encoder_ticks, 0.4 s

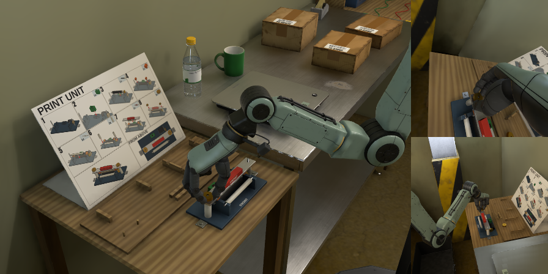R joints 6 11 109 3 -83 -4, 628 -32 43, -1 0 -100, 100 -2 -1, 17, tips 17 38 148, 32 73 149, 9 76 150, -13 48 74. Torso joints 718. Base. Camera 815 840 813, -17 -81 -56, -98 22 -2
2122,2170,3284,2083,1104,1998,17,17,38,148,32,73,149,9,76,150,-13,48,74,718,0,0,2048

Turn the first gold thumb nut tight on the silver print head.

2015,2181,3267,1804,1046,2411,1,25,65,138,29,62,145,7,61,143,-13,49,70,718,0,0,2048
